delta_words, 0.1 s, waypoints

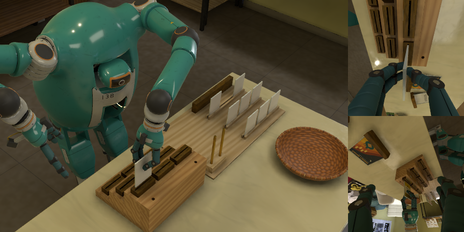R -271 931 930, 46 88 14, -31 1 95, 126, tips 0 -75 146, 12 74 147, -12 74 147. L -41 1041 1007, -17 98 -11, 76 5 -65, 0, tips 0 7 145, 12 -8 146, -12 -7 146. Base. Camera 2025, 3 64 77, 100 -5 0

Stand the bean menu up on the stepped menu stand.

R right 1 cw 1t500500500i500500500m500500500 L right 1 down 8 near 2 tipaway 0t500477486i500519491m500519491 B500500501
